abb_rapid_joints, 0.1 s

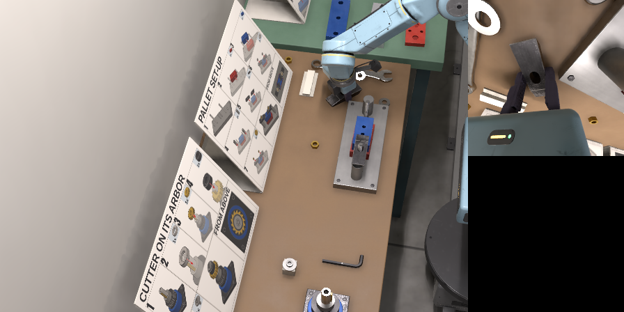R joints 13 29 19 105 -38 68 -44, 521 -11 17, -14 -13 -98, -67 74 0, 32. Torso joints 445. Base. Camera 419 1350 1617, 19 -56 -81, -97 -22 -7
MoveAbsJ [12.5,29.2,19.4,104.6,-37.6,68.2,-43.9], vmax, fine, tool0;
g_MoveTo 31.5;
Set_torso [445.1];
Set_base [0.0,0.0,0.0];

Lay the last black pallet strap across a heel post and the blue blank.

MoveAbsJ [12.7,27.9,19.9,104.2,-38.0,70.0,-46.6], vmax, fine, tool0;
g_MoveTo 0.8;
Set_base [0.0,0.2,0.0];
